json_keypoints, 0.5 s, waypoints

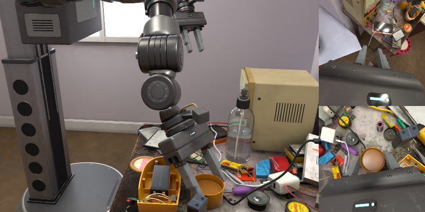R 576 -626 40, 49 -35 -80, -58 -81 0, 66. L 537 -141 217, 29 -54 -79, -88 -47 0, 30. Camera 538 -1134 412, -11 92 -38, 99 12 0
{"right": {"points": [516.7, -583.8, 135.3, 600.6, -590.9, 39.6, 550.8, -660.6, 39.5]}, "left": {"points": [501.6, -75.6, 311.6, 514.6, -152.3, 216.9, 558.5, -128.9, 217.0]}}

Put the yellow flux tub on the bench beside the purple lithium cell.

{"right": {"points": [516.6, -582.9, 133.2, 606.2, -581.7, 37.4, 544.8, -667.6, 37.2]}, "left": {"points": [501.9, -75.7, 312.3, 514.9, -152.4, 217.6, 558.9, -129.0, 217.8]}}
